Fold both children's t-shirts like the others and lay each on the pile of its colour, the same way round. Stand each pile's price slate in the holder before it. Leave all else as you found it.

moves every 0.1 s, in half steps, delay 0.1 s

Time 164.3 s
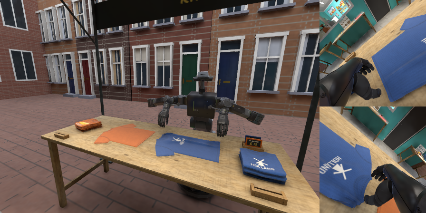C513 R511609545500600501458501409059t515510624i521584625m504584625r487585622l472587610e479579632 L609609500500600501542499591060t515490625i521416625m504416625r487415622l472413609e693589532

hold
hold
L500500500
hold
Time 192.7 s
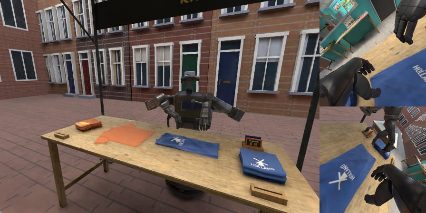C513 R525598502498600495595501469056t515511625i521582625m504583625r487583621l472585609e480575578 L577596495500600500533500594056t515489624i521418625m504418625r487417622l472415609e654583534

R501510510509500495500
hold
hold
hold
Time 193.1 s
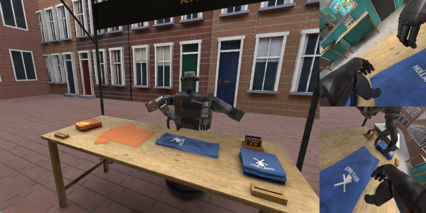C513 R525600503500600500595500470056t515511625i521582625m504583625r487583621l472585609e480576577 L577596495500600500533500594056t515489624i521418625m504418625r487417622l472415609e654582534

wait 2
R497498504
hold
R497498504
hold
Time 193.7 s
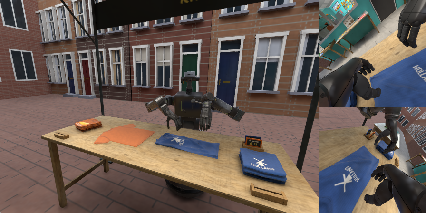C513 R525600504500600500595500469056t515511625i521582625m504583625r487583621l472585609e480576578 L577596495500600500533500594056t515489624i521418625m504418625r487417622l472415609e654582534

hold
R504500499 L500500514500494502500i500499500r500499500
R511504495t500499500i500501500 L501500524500488502500t500501500m500499500l500499500
R515506494 L502502533500486502500i500499500
R515506492m500501500r500501500l500501500 L499502536499484504500t500502500i500498500m500498500r500498500l500498500
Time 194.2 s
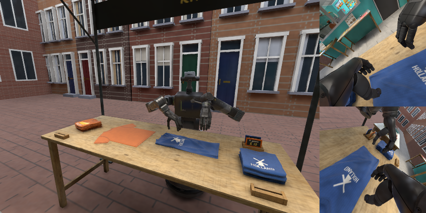C513 R527602502500600500595500469057t515511625i521583625m504583625r487583621l472585609e482577577 L577596499498600500526501597057t515489624i521417625m504417625r487417622l472414609e654583534

R516508490t500499500 L499504538499482504500
R518510490t500499500i500501500m500502500l500501500 L498506540499480504500t500502500i500498500m500498500e496494499
R518510490502500500500m500501500r500501500l500501500 L498508542501478504500e500482498
R519510491t500498500i500502500m500501500r500502500l500501500 L498506544501476504500t500502500i500498500m500498500r500498500l500499500e500474498
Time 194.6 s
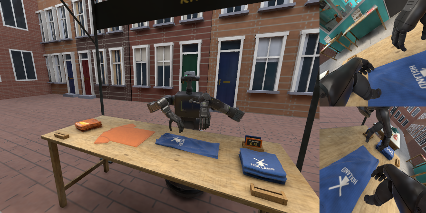C513 R530604500500600501595500470059t515510625i521584625m504584625r487584621l472587609e486577575 L576598506495600499513502599061t515491624i521415625m504415625r487415622l472413609e654582534

R519512491500502500500m500501500l500501500 L498508544501474504500m500499500e495476495
R520514489l500501500 L496508544499474504500t500502500i500498500m500498500r500498500l501498500e491474495
R518518490m500501500 L494512544501474504500e487476494
R518514490500500498500t500498500i500501500m500502500r500501500l500501500 L492512541501474506500t500502500i500498500m500498500r500498500l500498500e484476496
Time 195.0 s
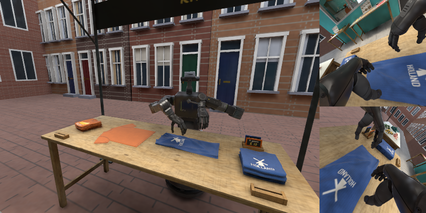C513 R535607497500600501595500469061t515509625i521585625m504585625r487586621l472588609e490578573 L575601516492600498492501600065t515493624i521413625m504413625r487413622l473410609e653577533

R516516490 L492514539501472506500e478476495
R518518490500502500500i500502500m500502500r500502500l500501500 L493514537499472506500t500502500i500498500m500498500r500498500l500498499e479480493
R515520492500502500500 L491516533499472506500l500498499e475484492
R513518494t500498500i500502500m500501500l501501500 L490516531501472506500e473476494
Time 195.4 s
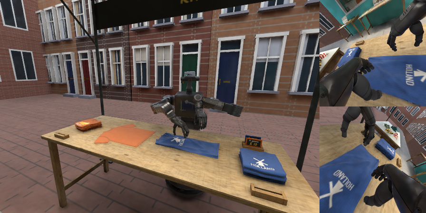C513 R538612495501600502595500468065t515507625i521587625m504587625r487588621l472589609e494579571 L574604522488599495472501596069t515495624i521411625m504411625r487411622l473412609e648573532

R511518493m500501500 L488516529499470504500e464464495
R511520495502500500500m500502500r500502500l500502499 L484514526497470504500e460456496
R510522497502502500500i500501500m500501500 L476516525497470504500e452458495
R508522497t500499500m500501500 L471516522497472504500e442462498
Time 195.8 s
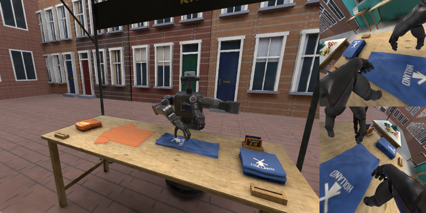C513 R541616493501600503594500467068t515505625i521588625m504589625r487589621l473588610e497580570 L570608527486599491453501588069t515495624i521411625m504411625r487411622l473412610e640565531

R504522499i500501500m500501500 L467518522496472501500e436472497
R504518501 L465518519496472501500e433474501
R504520501 L465522519495472503500e433482503
R504518501 L469522516495474503500e441486504
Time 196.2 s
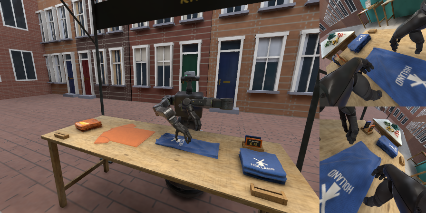C513 R541620492501600503594500467069t515505625i521589625m504589625r487589621l473588610e498582570 L564612530487598486438503578069t515495624i521411625m504411625r487411622l473412610e627559531

R504522503 L474526515497476504500e445490506
R502520502 L481524509498476502500e457488506
R502518502 L487526506498480502500e467482507
R502518502 L493530505498484502500e475484507
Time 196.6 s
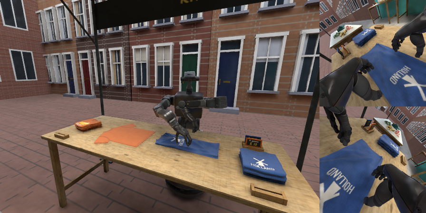C513 R542625492501600503594500467069t515505625i521589625m504589625r487589621l473588610e499585570 L559619532488598482425503566069t515495624i521411625m504411625r487411622l473412610e617557532

R502518502 L498536500498490502500e481488505
R502518502 L501544496e485494504
R502516502 L501546492e490506501
R502510502 L499540490e494516497
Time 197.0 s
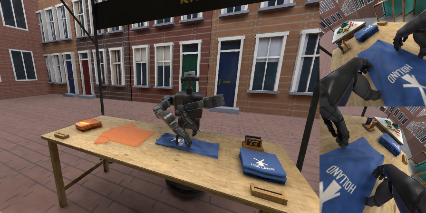C513 R542629492501600503594500467069t515505625i521589625m504589625r487589621l473588610e499587570 L559628530488597480423503563069t515495624i521411625m504411625r487411622l473412610e614555533

R502508502 L501526494e499518496
Le500508498
hold
hold
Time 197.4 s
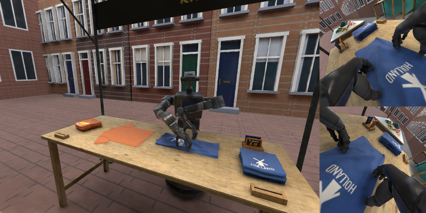C513 R542630492501600503594500467069t515505625i521589625m504589625r487589621l473588610e499587570 L559630529488597481423503564069t515495624i521411625m504411625r487411622l473412610e613557532

R499496504
L500498502
hold
R500500502 L500500502
R500502502 L500502502
R502504502 L500504502
